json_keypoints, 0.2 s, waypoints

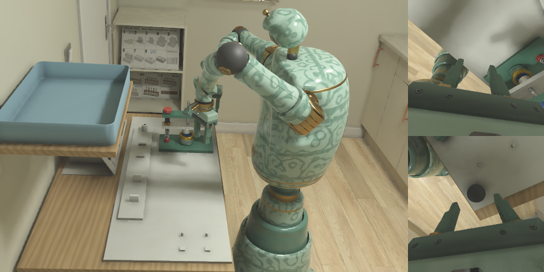R 316 -291 84, 0 0 -100, 97 -26 0, 68. L 360 53 143, 0 0 -100, 54 -84 0, 48. Base. Camera 474 1469 964, -7 -86 -50, -100 5 7
{"right": {"points": [316.0, -291.3, 203.5, 273.1, -280.0, 83.6, 358.3, -302.7, 83.4]}, "left": {"points": [360.9, 53.3, 263.3, 378.8, 24.1, 143.3, 341.9, 81.7, 143.3]}, "base": [0.0, 0.0, 0.000]}

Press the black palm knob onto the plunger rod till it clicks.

{"right": {"points": [316.3, -291.8, 176.6, 273.5, -280.6, 56.6, 358.7, -303.2, 56.5]}, "left": {"points": [361.1, 53.4, 263.2, 378.9, 24.2, 143.3, 342.0, 81.8, 143.2]}, "base": [-0.1, 0.0, 0.000]}
